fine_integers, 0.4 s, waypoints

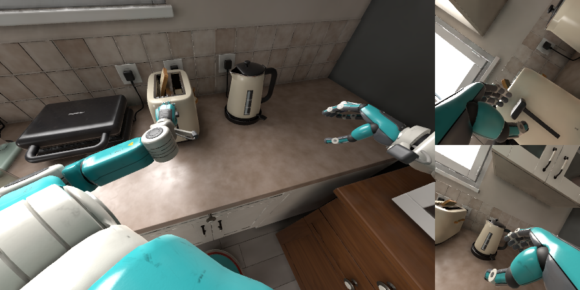R 382 -44 262, 15 69 -71, 79 35 50, 45, tips 10 3 82, 14 58 83, 3 58 83, -8 59 80, -18 57 72. L 335 331 170, 53 43 -73, -57 -45 -68, 38, tips 10 -7 82, 14 -55 83, 3 -54 83, -9 -55 81, -18 -56 73. Camera 93 39 453, 56 32 -76, 50 -87 0
38195,-4449,26193,-12881,-24062,-10761,4533,991,321,8230,1397,5841,8300,269,5847,8283,-829,5902,8005,-1762,5742,7245,33465,33060,17032,-21856,10616,-4138,3772,974,-697,8233,1408,-5489,8318,254,-5430,8307,-855,-5512,8071,-1826,-5577,7251

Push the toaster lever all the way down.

38175,-4445,26198,-12881,-24065,-10759,4523,1002,397,8213,1394,5844,8298,273,5884,8253,-814,5858,8078,-1896,5887,7190,33430,33034,13345,-21852,10621,-4121,3729,979,-731,8236,1406,-5502,8318,257,-5434,8304,-853,-5526,8072,-1821,-5591,7248
